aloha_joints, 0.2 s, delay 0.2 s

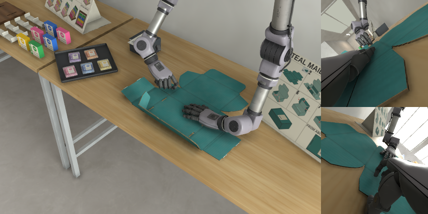R joints -36 17 72 -103 59 44, 69 -206 823, 1 13 -99, 1 99 13, 32, tips 16 13 109, 24 77 109, 5 43 74, -11 40 67, -27 38 60. L joints -16 0 37 -101 64 23, 101 31 768, 1 -42 -91, 1 91 -42, 29, tips 56 -104 75, 30 -143 97, 5 -153 102, -20 -144 98, -44 -122 86. Torso joints 695. Base. Camera 1069 679 1915, -55 -50 -67, -68 73 0
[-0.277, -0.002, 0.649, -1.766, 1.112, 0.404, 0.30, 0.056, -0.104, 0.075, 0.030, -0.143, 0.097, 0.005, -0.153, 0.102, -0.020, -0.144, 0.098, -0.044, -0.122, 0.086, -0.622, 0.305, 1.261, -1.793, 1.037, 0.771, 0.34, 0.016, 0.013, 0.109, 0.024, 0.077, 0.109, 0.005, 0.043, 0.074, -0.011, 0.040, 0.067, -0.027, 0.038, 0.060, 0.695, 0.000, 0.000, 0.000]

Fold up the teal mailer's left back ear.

[-0.292, -0.008, 0.683, -1.824, 1.038, 0.458, 0.15, 0.056, -0.104, 0.075, 0.028, -0.130, 0.110, 0.004, -0.138, 0.116, -0.019, -0.140, 0.103, -0.044, -0.121, 0.085, -0.633, 0.300, 1.289, -1.798, 1.045, 0.790, 0.18, 0.015, 0.019, 0.108, 0.024, 0.077, 0.109, 0.005, 0.043, 0.074, -0.011, 0.040, 0.067, -0.027, 0.038, 0.060, 0.694, 0.000, 0.000, 0.000]
